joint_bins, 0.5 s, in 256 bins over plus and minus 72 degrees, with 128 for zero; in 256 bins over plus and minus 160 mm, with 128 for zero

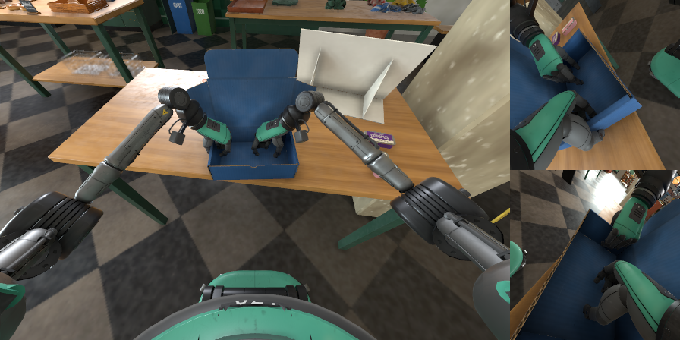R joints 55 25 -47 84 72 -76 -43, 529 -41 819, 0 -4 -100, 14 99 -4, 30, tips 15 17 124, 14 80 125, 6 43 74, -10 40 66, -22 39 60. L joints 49 30 -38 90 -114 86 128, 524 124 824, 8 17 -98, -7 98 17, 6, tips 16 -29 124, 17 -55 122, 6 -44 71, -10 -42 63, -21 -39 57. Torso joints 224. Base. Head 0 46. Camera 140 0 1264, 58 0 -81, 0 -100 0

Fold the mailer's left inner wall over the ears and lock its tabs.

128 128 128 128 128 128 128 38 128 128 128 129 125 128 128 128 128 128 128 128 128 128 128 128 128 128 128 128 128 128 0 128 126 126 127 123 132 128 128 123 128 126 125 127 127 126 128 128 128 128 128 128
